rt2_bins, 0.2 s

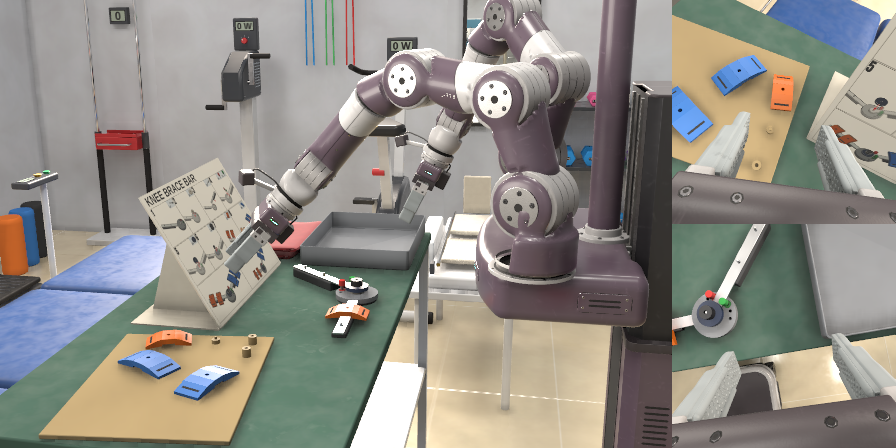R 320 -354 168, 43 -1 -90, 0 -100 0, 94. L 589 54 170, 66 21 -72, 31 -95 1, 68. Base. Camera 89 1379 614, 22 -94 -26, -98 -22 -2

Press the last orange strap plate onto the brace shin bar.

0 128 128 128 128 128 128 0 161 139 124 127 127 133 71 128 128 128
